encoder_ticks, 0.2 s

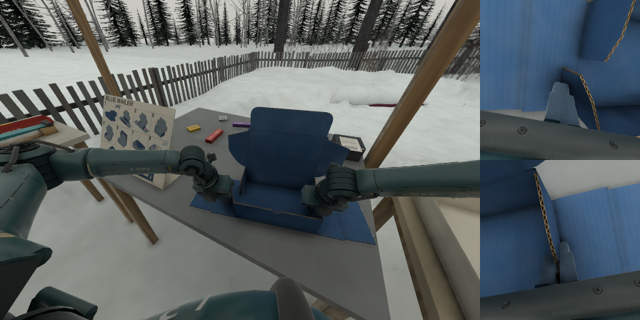R joints 106 31 -126 111 -114 56 -93, 490 -130 18, 40 1 -92, 3 -100 0, 3. L joints 80 55 -93 119 -105 61 -116, 434 150 27, 23 -30 -92, -7 -95 30, 0. Torso joints 300. Base. Head 14 37. Camera 112 22 462, 77 20 -61, 25 -97 0
3251,2406,615,3307,753,2680,992,3,2958,2676,986,3396,850,2740,724,0,300,0,0,2048,2211,2474

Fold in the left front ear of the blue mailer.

3245,2406,612,3306,744,2674,992,0,2973,2575,989,3304,928,2770,722,0,300,0,0,2048,2211,2474
